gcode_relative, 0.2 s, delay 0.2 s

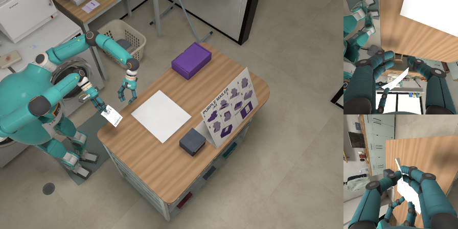R 460 77 1122, 68 -38 -62, -62 15 -77, 0, tips 0 -5 144, 12 6 146, -12 8 148. L 536 199 1072, -10 -53 -84, 98 -20 0, 30, tips 0 24 145, 12 -23 146, -12 -23 146. Base. Camera 1134 -587 2575, -18 45 -87, 95 31 -4

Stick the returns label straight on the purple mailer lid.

T1 G91 G1 X0.0 Y0.0 Z0.0 A0.0 B0.0 C0.0 S0.1
T2 G91 G1 X0.0 Y0.0 Z0.0 A0.0 B0.0 C0.0 S30.1
M100 (base) 0.7 28.2 -4.2
